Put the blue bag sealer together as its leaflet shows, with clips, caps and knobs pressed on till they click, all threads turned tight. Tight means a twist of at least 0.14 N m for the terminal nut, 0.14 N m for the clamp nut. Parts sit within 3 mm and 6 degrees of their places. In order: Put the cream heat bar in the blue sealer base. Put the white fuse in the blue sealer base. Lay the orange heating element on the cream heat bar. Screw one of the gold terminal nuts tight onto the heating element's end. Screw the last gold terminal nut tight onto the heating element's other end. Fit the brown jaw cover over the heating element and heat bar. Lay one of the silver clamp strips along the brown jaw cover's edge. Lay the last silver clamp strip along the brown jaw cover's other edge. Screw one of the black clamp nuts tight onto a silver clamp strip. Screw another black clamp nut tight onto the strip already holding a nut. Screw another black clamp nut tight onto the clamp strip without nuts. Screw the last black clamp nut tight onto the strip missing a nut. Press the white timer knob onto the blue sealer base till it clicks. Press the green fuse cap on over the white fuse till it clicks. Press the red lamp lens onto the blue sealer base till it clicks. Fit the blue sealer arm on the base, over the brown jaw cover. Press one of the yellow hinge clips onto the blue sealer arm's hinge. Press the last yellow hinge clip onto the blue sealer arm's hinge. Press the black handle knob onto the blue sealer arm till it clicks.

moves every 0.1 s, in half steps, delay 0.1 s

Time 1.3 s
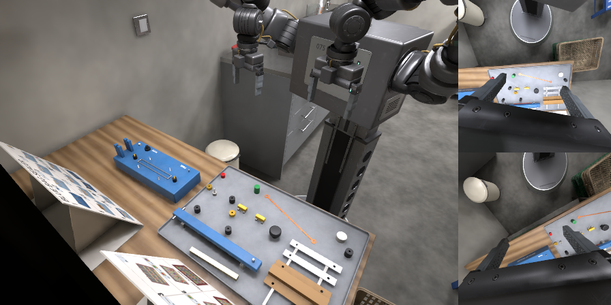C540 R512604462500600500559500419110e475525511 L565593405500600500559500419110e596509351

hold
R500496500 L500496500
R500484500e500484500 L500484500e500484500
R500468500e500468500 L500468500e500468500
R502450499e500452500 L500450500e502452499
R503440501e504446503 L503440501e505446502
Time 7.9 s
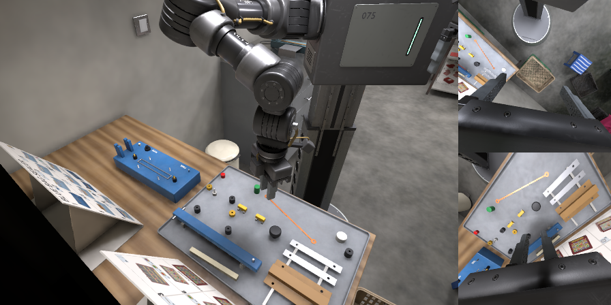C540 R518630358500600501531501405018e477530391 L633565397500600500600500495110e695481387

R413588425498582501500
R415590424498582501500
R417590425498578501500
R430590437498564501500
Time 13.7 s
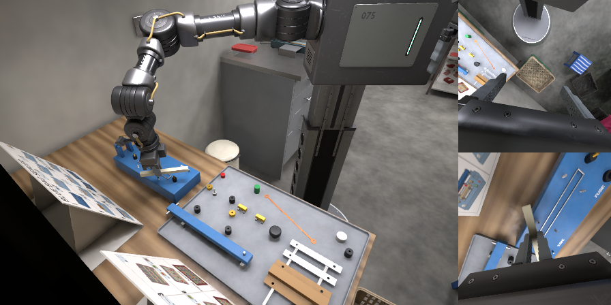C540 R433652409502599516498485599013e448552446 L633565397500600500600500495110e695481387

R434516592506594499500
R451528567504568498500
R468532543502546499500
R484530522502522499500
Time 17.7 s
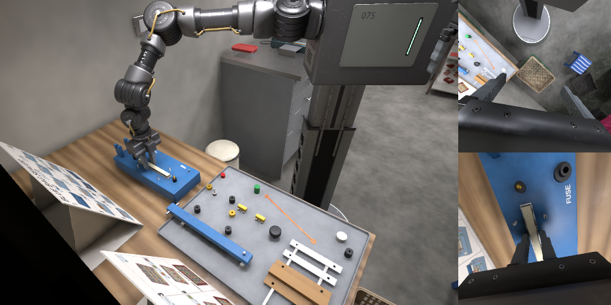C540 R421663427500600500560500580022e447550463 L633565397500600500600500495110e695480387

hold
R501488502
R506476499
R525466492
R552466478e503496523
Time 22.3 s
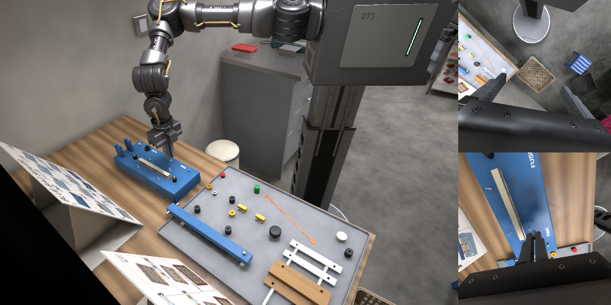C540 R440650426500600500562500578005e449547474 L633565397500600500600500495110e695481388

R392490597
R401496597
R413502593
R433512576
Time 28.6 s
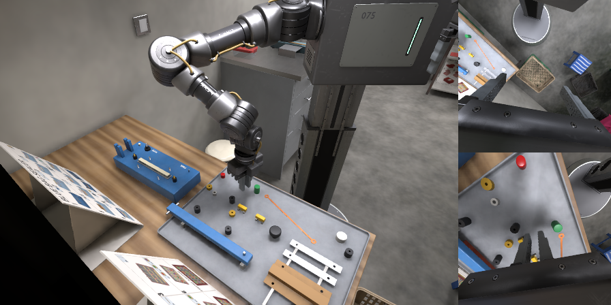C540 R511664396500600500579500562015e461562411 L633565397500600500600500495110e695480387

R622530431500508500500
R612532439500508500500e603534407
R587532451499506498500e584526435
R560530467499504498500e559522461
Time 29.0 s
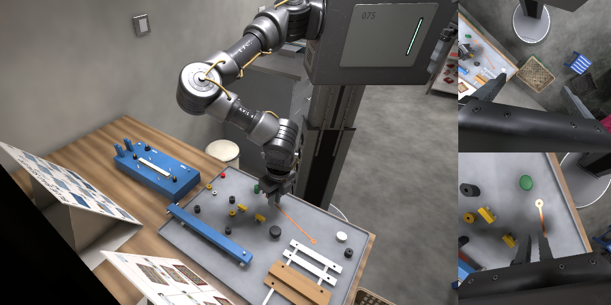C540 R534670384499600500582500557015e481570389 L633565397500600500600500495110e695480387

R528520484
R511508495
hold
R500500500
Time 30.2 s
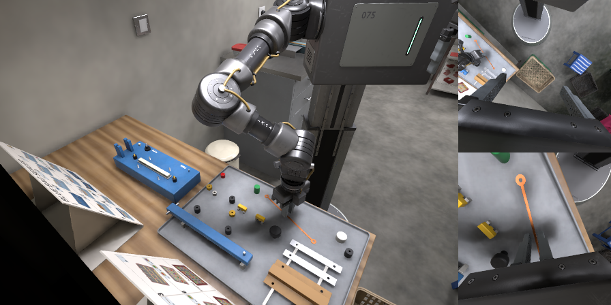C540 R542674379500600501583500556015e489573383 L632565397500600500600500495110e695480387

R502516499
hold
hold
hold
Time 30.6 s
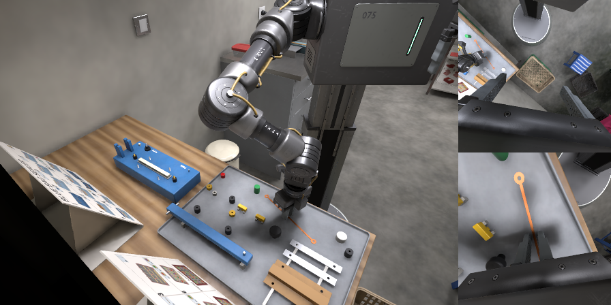C540 R542677379497600505583500556015e493575381 L633565396500600500600500495110e695480387

hold
hold
R500502500
hold
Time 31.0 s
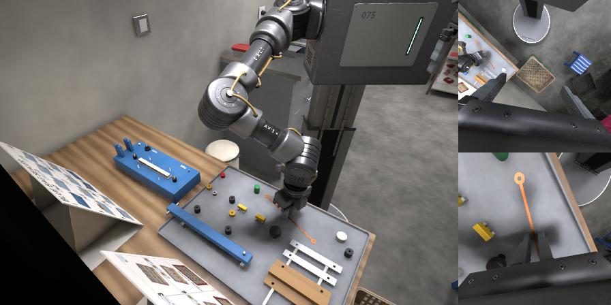C540 R542677379497600505583500556015e493575381 L633565397500600500600500495110e695480387

hold
hold
hold
R500502500500500500485
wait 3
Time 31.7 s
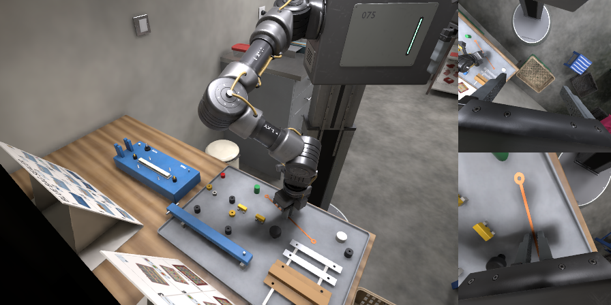C540 R542677379497600504583500556007e493575381 L633565397500600500600500495110e695480387

hold
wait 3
R498502501500500500509
hold
hold
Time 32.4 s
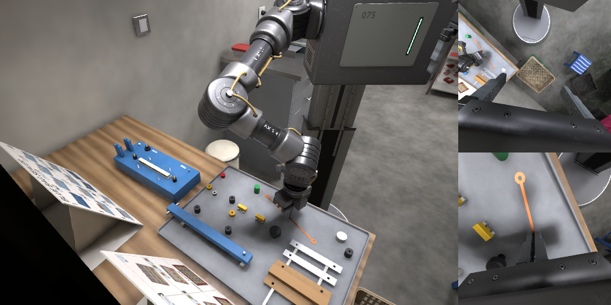C540 R542677379497600504583500556004e493575381 L633565397500600500600500495110e695480387

R500502500501500502509
hold
hold
R500498500
R500492500
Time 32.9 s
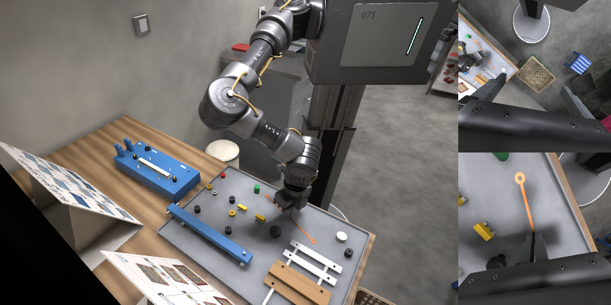C540 R542677379496600505583501556005e493575381 L633565397500600500600500495110e695480387

R500488500
R500484500
R500484500
R500486500500502500500
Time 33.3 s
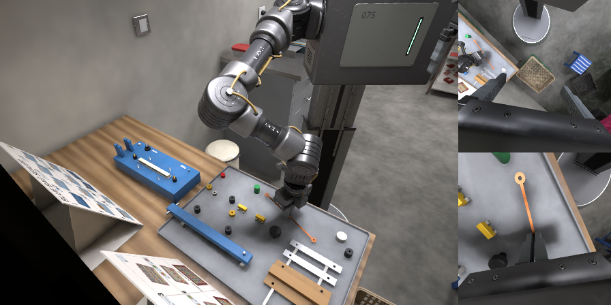C540 R542675379496600505583500556005e493574381 L633565397500600500600500495110e695480387

R498492501500516500500
R497496499500534500500
R496500500502546499500
R496502500499548498500
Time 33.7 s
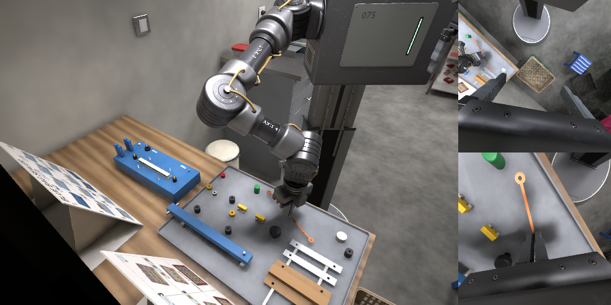C540 R542673379497600505590501544005e492573381 L633565397500600500600500495110e695480387

R497508499495532498500
R500512500489514496500
R500510500
hold
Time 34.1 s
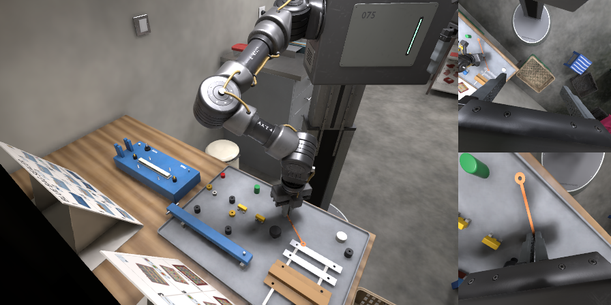C540 R541675379499600502596500527005e489575384 L633565397500600500600500495110e695480387

hold
hold
R500500500500500500510
R500500500500502500507
hold
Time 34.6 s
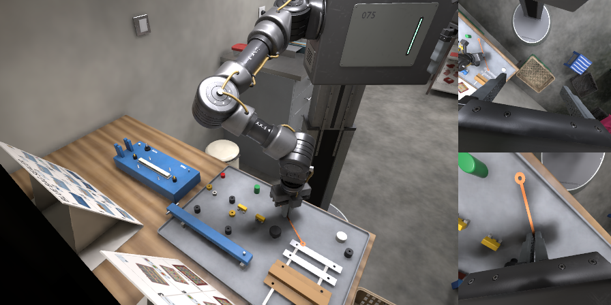C540 R541675379500600501596500527007e488575385 L633565397500600500600500495110e695480387

hold
R499504503496500500500
R499508507490498498500
R498510510489498496500
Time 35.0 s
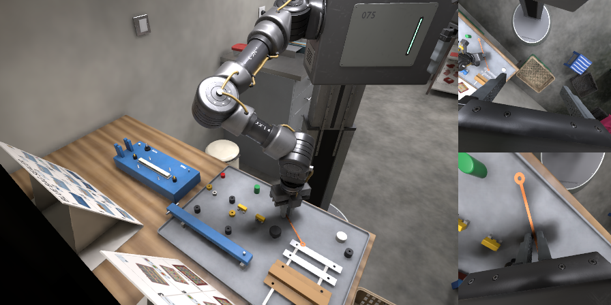C540 R541676379500600500596500527012e488576385 L633565397500600500600500495110e695480387

R498506510
Re495498503
hold
hold
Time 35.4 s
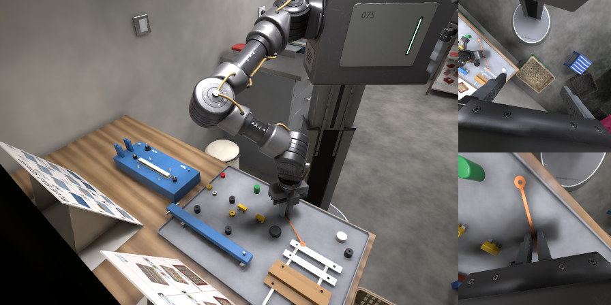C540 R541677380501600496596500527012e486577387 L632565397500600500600500495110e695480387

hold
R500500500500500500488
hold
hold
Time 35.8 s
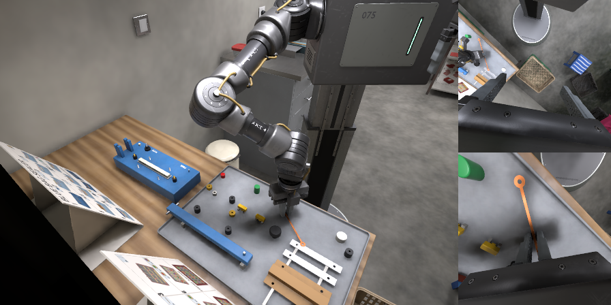C540 R541677380501600496596500527007e486577387 L633565397500600500600500495110e695480387

hold
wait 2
R500486500
R496470502
R483454506500498500500
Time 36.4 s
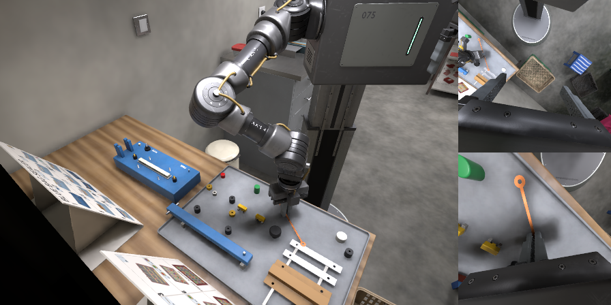C540 R541676380501600496596500527004e486576387 L633565397500600500600500495110e695480387

R461450515500494500500
R427450528500488500500
R397452541500484500500e407448578
R379458548503482501500
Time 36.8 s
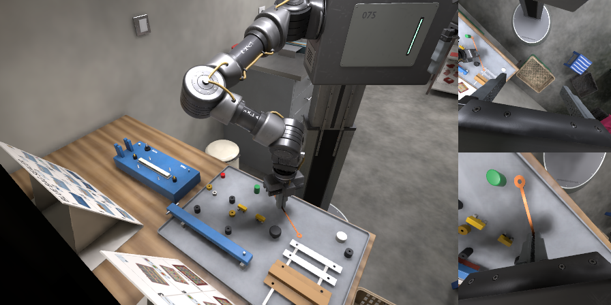C540 R534667382501600495595500531004e479570391 L633565396500600500600500495110e695480387

R372464549503480501500
R369470551503478501500
R369474551501478502500
R369478551501478502500
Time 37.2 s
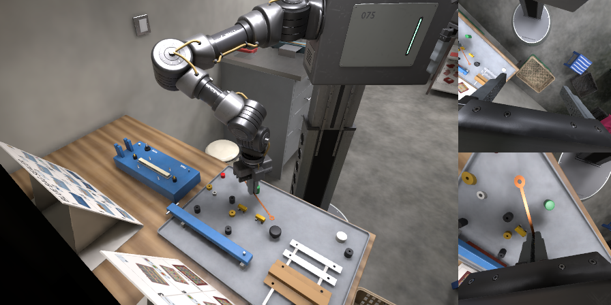C540 R511660392502600497590500543004e460560413 L632565397500600500600500495110e695480387

R366480550501478502500
R366482550501478502500
R367482552501478502500
R367484552501478502500
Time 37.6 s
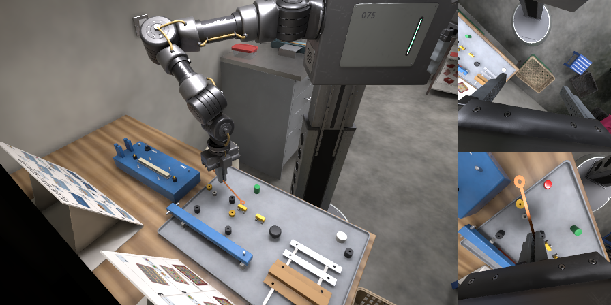C540 R486656401502600498583500555004e449554440 L633565397500600500600500495110e695480387

R364486551501478502500
R364490551501478502500
R364492551501478502500e504490574
R365494553502478504500e506494560
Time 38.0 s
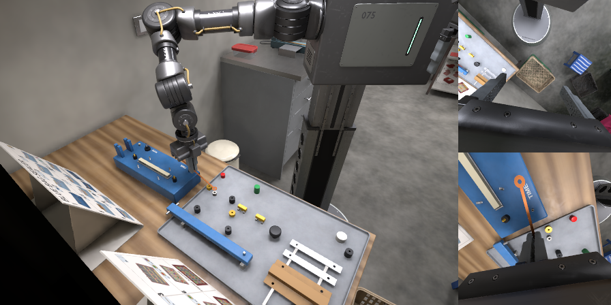C540 R461654411502600499575500566004e447550461 L633565397500600500600500495110e695480387

R367498552502478504500e506500542
R374502548502480504500
R385506543501480502500
R409512533501484502500
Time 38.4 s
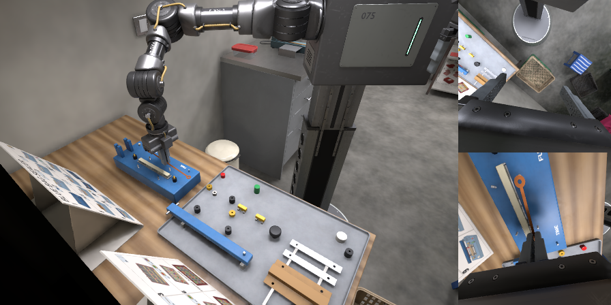C540 R436653421501600500565500576004e448549470 L632565397500600500600500495110e695480387

R436518524501488502500
R466522513
R488520506
R500512500
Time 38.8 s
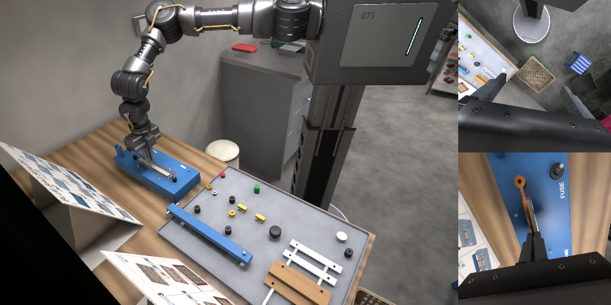C540 R422656426501600500558499581004e448549468 L632565397500600500600500495110e695481387

hold
hold
R500500500
hold
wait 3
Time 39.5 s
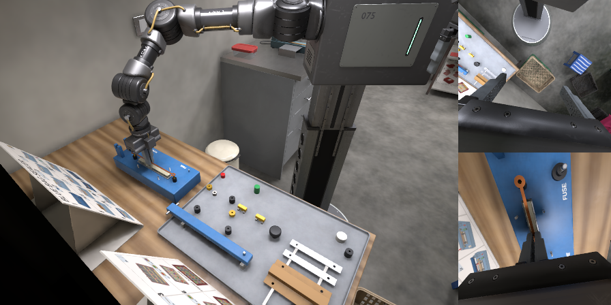C540 R422658426500600500558500581004e448549467 L632565397500600500600500495110e695481387

R503502501
R503506501
R502510499
R500510500
R500510500
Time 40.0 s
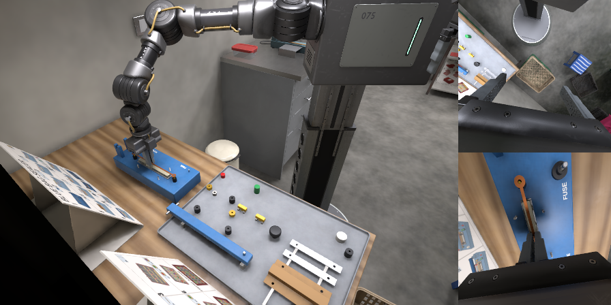C540 R422659426500600500558500581004e448550466 L633565397500600500600500495110e695481387

R500508500
R500506500
hold
hold
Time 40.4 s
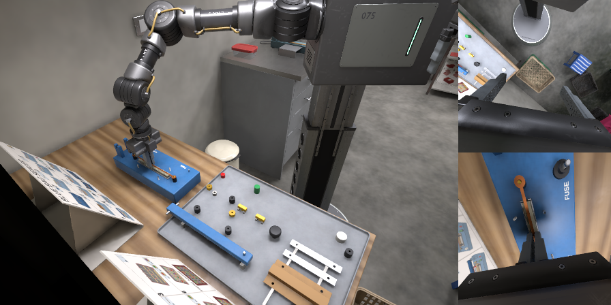C540 R422661426500600500558500581004e448550465 L633565397500600500600500495110e695481387

hold
R501500502500500500510
R501500502500500500508
hold
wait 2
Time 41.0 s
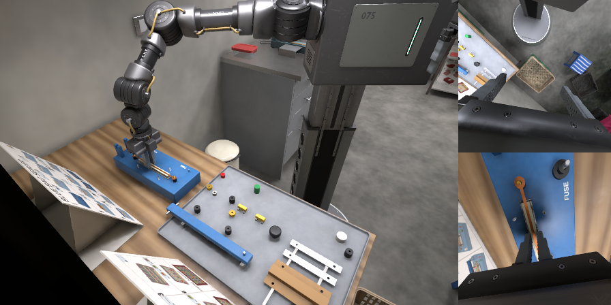C540 R422661426500600500558500581012e448550465 L633565397500600500600500495110e695481387

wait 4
R502496499
R504490498500500500518
R521478494
R545470486
R581474475498502501500
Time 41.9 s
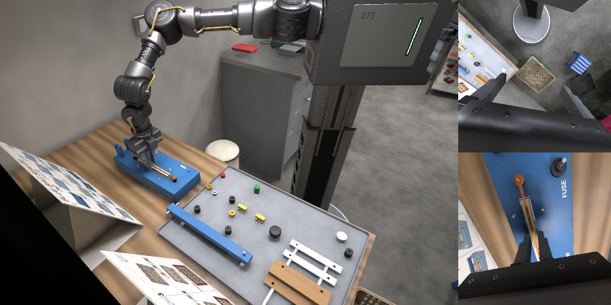C540 R424658425500600500558500581022e448549466 L632565397500600500600500495110e695481387

R611484466500504500500
R630498461500504500500
R636508458
R636522458500504500500
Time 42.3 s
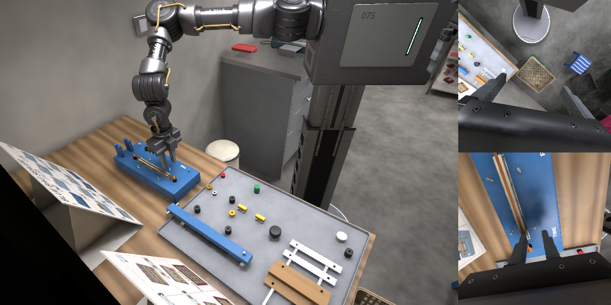C540 R445656419499600500560501580030e448548468 L633565397500600500600500495110e695481387

R634530459
R623542464501504497500
R607550468e505528403
R576556477e508526415
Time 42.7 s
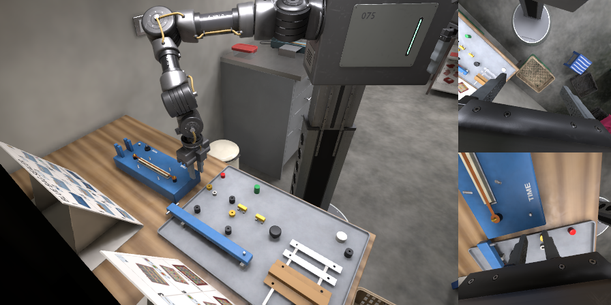C540 R469662412500600500562500579030e447552455 L633565397500600500600500495110e695481387

R546550484
R521534496500502500500
hold
R501502502
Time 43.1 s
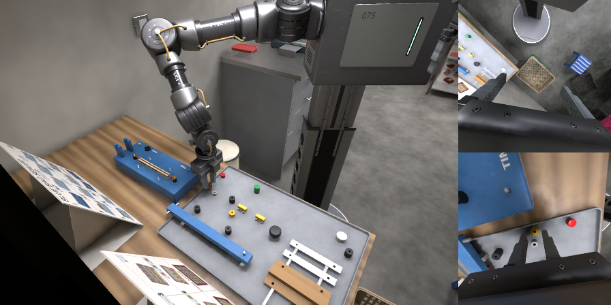C540 R477671409500600500563500578030e449556442 L633565396500600500600500495110e695480387

hold
R500500500
R500502500500498500506
R500504500500494500500
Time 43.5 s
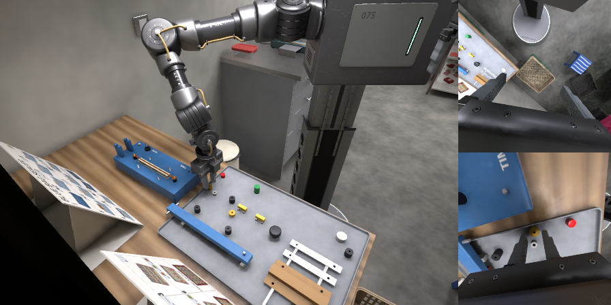C540 R477671409500600500563500578030e449556442 L633565397500600500600500495110e695480387

R503508501500492500500
R504508503500492500500
R504514503
R501524502
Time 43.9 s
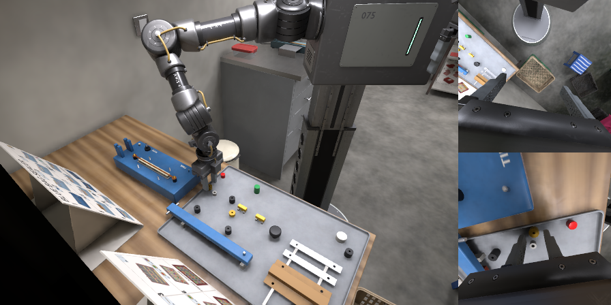C540 R477672409500600500559500581036e449557441 L633565397500600500600500495110e695480387

R500526500
R500518500
hold
R500500500
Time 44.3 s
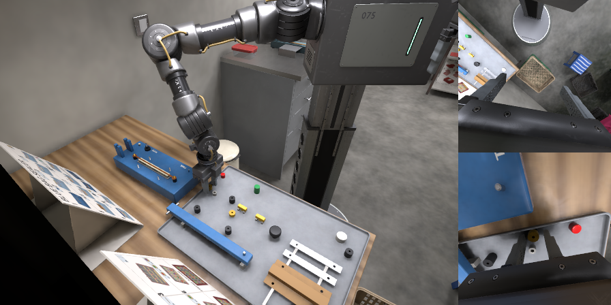C540 R477676409500600500559500581036e450559439 L633565397500600500600500495110e695480387

R500498500500498500464
hold
hold
hold
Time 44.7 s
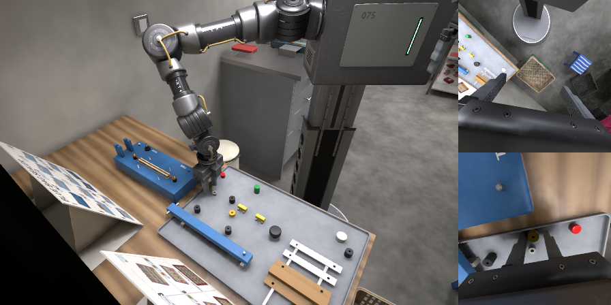C540 R477676409500600500558500581027e450559439 L633565397500600500600500495110e695480387

hold
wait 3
R500486500
R498470501500496500500
R491448500500476500500
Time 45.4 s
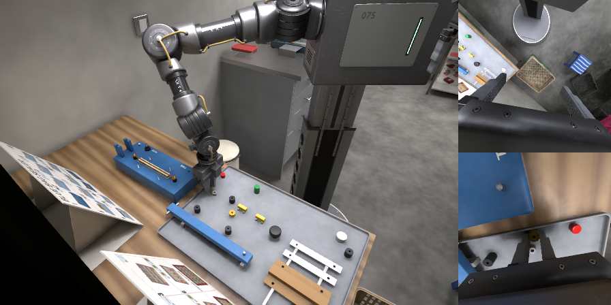C540 R477675409500600500558500581021e450559440 L633565397500600500600500495110e695480387

R483438502500450500500
R472436498500420500500
R464444500500398500500
R461456498500386500500
